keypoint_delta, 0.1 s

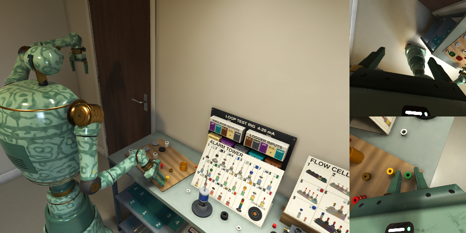R -28 899 903, 65 75 -11, -16 0 -99, 32. L -649 436 1466, 0 100 0, 91 0 -40, 110. Base. Camera 943, 2 46 89, 100 -4 0

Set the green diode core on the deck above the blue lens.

R500509500500501501500501501 L500500500
